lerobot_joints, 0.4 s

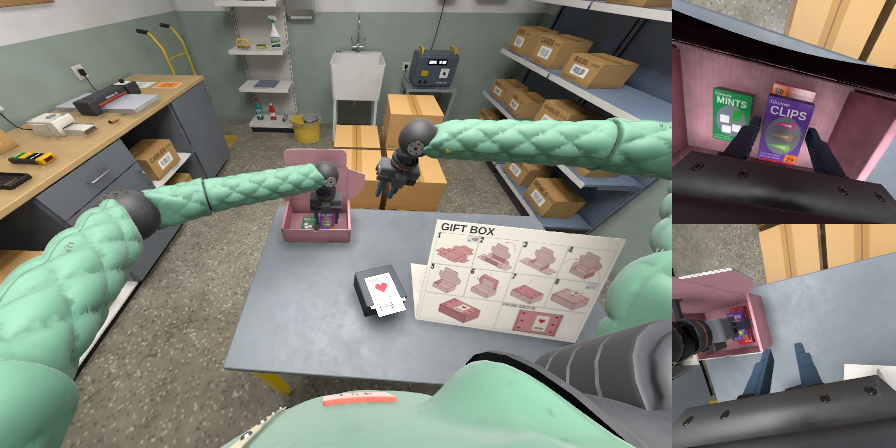R joints 94 69 -101 127 -100 69 -106, 648 -300 210, 22 16 -96, -22 -95 -21, 30. L joints 74 15 -93 90 74 -83 63, 740 -129 36, 0 1 -100, -24 -97 -1, 63. Torso joints 720. Base. Head -13 47. Camera 141 -24 678, 66 -16 -74, -23 -97 0
{"right_j1.pos": 93.6, "right_j2.pos": 68.6, "right_j3.pos": -100.6, "right_j4.pos": 127.1, "right_j5.pos": -100.3, "right_j6.pos": 68.8, "right_j7.pos": -105.8, "right_grip.pos": 27, "left_j1.pos": 73.9, "left_j2.pos": 15.0, "left_j3.pos": -92.8, "left_j4.pos": 90.3, "left_j5.pos": 73.6, "left_j6.pos": -83.3, "left_j7.pos": 62.6, "left_grip.pos": 57, "t1.pos": 719.9, "forward.pos": 0.0, "left.pos": 0.0, "turn_left.pos": 0.0, "pan.pos": -13.4, "tilt.pos": 47.0}

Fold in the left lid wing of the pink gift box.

{"right_j1.pos": 93.6, "right_j2.pos": 68.6, "right_j3.pos": -100.6, "right_j4.pos": 127.2, "right_j5.pos": -100.4, "right_j6.pos": 68.8, "right_j7.pos": -105.7, "right_grip.pos": 27, "left_j1.pos": 74.5, "left_j2.pos": 15.1, "left_j3.pos": -92.1, "left_j4.pos": 90.9, "left_j5.pos": 74.2, "left_j6.pos": -84.2, "left_j7.pos": 62.8, "left_grip.pos": 63, "t1.pos": 719.9, "forward.pos": 0.0, "left.pos": 0.0, "turn_left.pos": 0.0, "pan.pos": -13.4, "tilt.pos": 47.0}
